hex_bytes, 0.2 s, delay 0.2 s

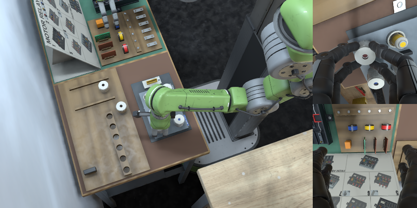R -177 1052 804, 0 100 0, 33 0 -94, 126, tips 18 -74 147, 18 74 147, -18 74 147, -18 -74 147. L 22 1195 395, 0 100 0, 2 0 100, 14, tips 21 13 145, 18 -17 146, -18 -13 145, -18 16 146. Base. Camera 1261, 1 93 37, 100 -1 0

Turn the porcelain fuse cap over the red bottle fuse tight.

800800800800800800000800800800800800800800800800800800800800800800800800800D9D8248798277DA7138607DA76883A7DA8D5844800800800
